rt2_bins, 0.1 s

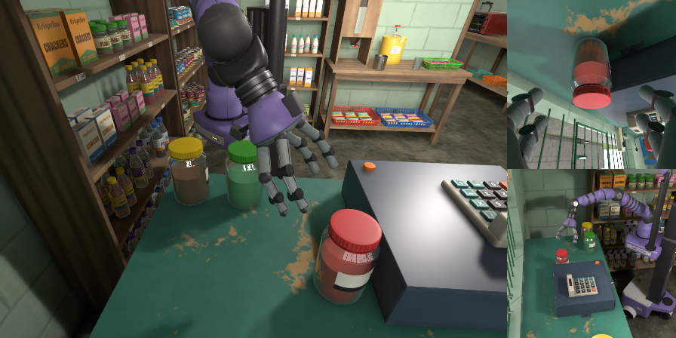R 377 663 200, -17 59 -79, -96 -28 0, 108, tips 18 -62 147, 18 62 147, -18 62 147, -18 -62 147. Camera 667 853 453, -55 -61 -56, -75 66 1

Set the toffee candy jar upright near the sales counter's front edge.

0 126 134 120 128 128 128 36 128 128 128 128 128 128 128 128 128 128 128 128
